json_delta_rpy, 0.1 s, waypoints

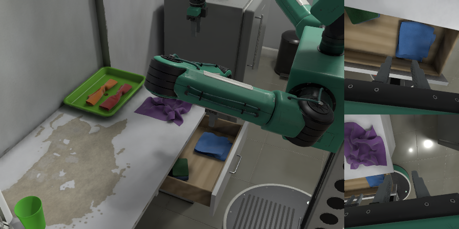R 586 -270 1041, -1 0 -100, -1 -100 0, 40. L 391 19 823, 1 0 -100, -1 -100 0, 38. Base. Camera 124 1059 1692, 31 -72 -62, -92 -40 1

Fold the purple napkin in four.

{"right": {"position": {"x": -2.5, "y": 3.8, "z": -7.6}, "rotation": {"roll": 0.3, "pitch": 0.0, "yaw": 0.4}}, "left": {"position": {"x": 7.9, "y": 0.5, "z": 2.0}, "rotation": {"roll": -0.2, "pitch": 0.2, "yaw": 0.0}}, "base": {"forward": 0.0, "left": -0.4, "turn_left": 0.0}}
